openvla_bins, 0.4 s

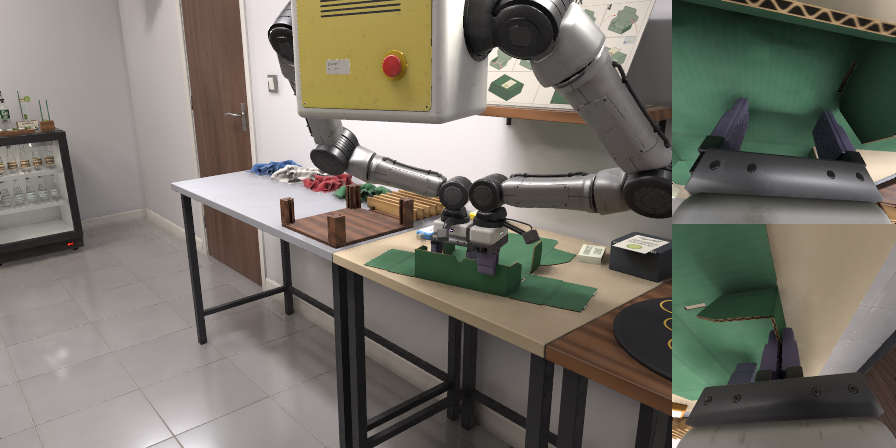R 339 98 1286, 4 96 29, -59 26 -76, 3. L 293 92 1434, 1 96 27, -79 -15 59, 80. Base. Camera 540, -4 -96 -29

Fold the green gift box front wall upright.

128 128 128 128 128 128 4 131 72 133 135 172 136 224 128 128 128
